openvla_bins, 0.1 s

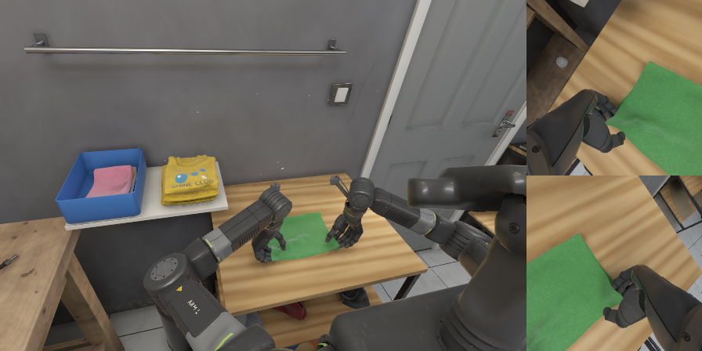R 235 216 922, -55 79 28, 65 20 73, 34, tips 15 22 124, 21 71 125, 4 72 125, -13 72 122, -28 74 109. L 40 236 871, 50 69 53, 86 -34 -38, 34, tips 15 -22 124, 21 -71 125, 4 -71 125, -13 -71 122, -28 -74 109. Base. Camera 731, 6 -81 -58

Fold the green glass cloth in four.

132 128 129 128 128 128 91 128 128 128 128 128 128 128 128 128 128 128 128 128 128 128 125 128 127 128 128 128 92 128 128 128 128 128 128 128 128 128 128 128 128 128 128 128 128 128 128
